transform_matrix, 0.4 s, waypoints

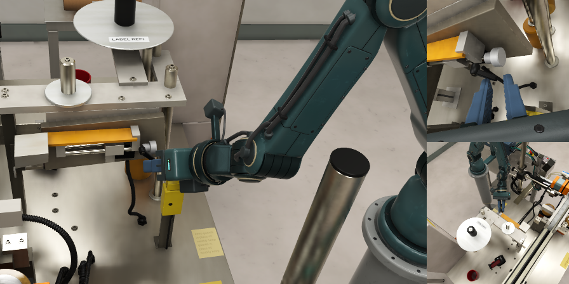R 410 -193 202, 45 -64 -62, -89 -31 -33, 17. Camera 570 439 829, -28 -71 -65, -96 25 14
matrix: -0.016 -0.892 0.452 0.410 -0.703 -0.311 -0.639 -0.193 0.711 -0.328 -0.622 0.202; gripper: 0.017

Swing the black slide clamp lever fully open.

matrix: 0.094 -0.896 0.434 0.395 -0.649 -0.386 -0.656 -0.186 0.755 -0.220 -0.617 0.219; gripper: 0.015
